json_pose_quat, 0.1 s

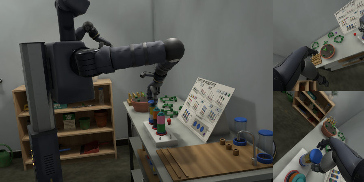R 497 -29 169, 0 0 -100, 21 98 0, 60, tips 15 9 124, 23 84 125, 6 83 125, -10 41 66, -22 39 60. L 403 378 427, 0 0 -100, -98 18 0, 96, tips 15 12 123, 21 -106 124, 4 -106 125, -13 -107 122, -28 -104 102. Base. Camera -261 -1140 502, 50 85 -20, 86 -51 -5
{"right": {"position": [0.497, -0.029, 0.169], "rotation": [0.001, 0.108, 0.994, -0.001], "gripper": 0.060, "thumb": [0.015, 0.009, 0.124], "index": [0.023, 0.084, 0.125], "middle": [0.006, 0.083, 0.125], "ring": [-0.010, 0.041, 0.066], "little": [-0.022, 0.039, 0.060]}, "left": {"position": [0.403, 0.378, 0.427], "rotation": [0.001, -0.641, 0.767, 0.001], "gripper": 0.096, "thumb": [0.015, 0.012, 0.123], "index": [0.021, -0.106, 0.124], "middle": [0.004, -0.106, 0.125], "ring": [-0.013, -0.107, 0.122], "little": [-0.028, -0.104, 0.102]}, "base": [0.000, 0.000, 0.000]}

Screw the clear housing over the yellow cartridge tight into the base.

{"right": {"position": [0.497, -0.029, 0.168], "rotation": [0.001, -0.065, 0.998, -0.001], "gripper": 0.059, "thumb": [0.014, 0.009, 0.124], "index": [0.024, 0.084, 0.125], "ring": [-0.010, 0.040, 0.065], "little": [-0.021, 0.039, 0.059]}}
